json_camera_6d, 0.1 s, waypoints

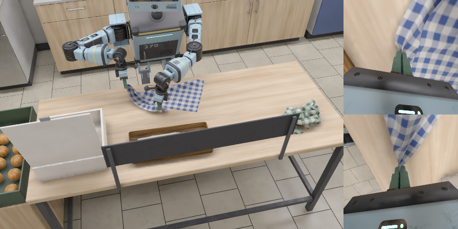R -286 -175 2004, 8 82 57, 18 55 -81, 2. L -72 -44 1921, -9 69 71, 32 -66 68, 2. Base. Camera 1386, -3 -70 -71
{"right": {"position": [-0.286, -0.175, 2.004], "rotation": [0.981, -0.165, 0.099, 0.175, 0.554, -0.814], "gripper": 0.002}, "left": {"position": [-0.072, -0.044, 1.921], "rotation": [-0.943, -0.291, 0.161, 0.320, -0.658, 0.682], "gripper": 0.002}, "base": [0.000, 0.000, 0.000]}

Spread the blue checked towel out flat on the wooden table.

{"right": {"position": [-0.279, -0.188, 1.974], "rotation": [0.981, -0.166, 0.099, 0.177, 0.568, -0.804], "gripper": 0.000}, "left": {"position": [-0.052, -0.085, 1.910], "rotation": [-0.955, -0.249, 0.161, 0.288, -0.646, 0.707], "gripper": 0.000}, "base": [0.000, 0.001, 0.000]}
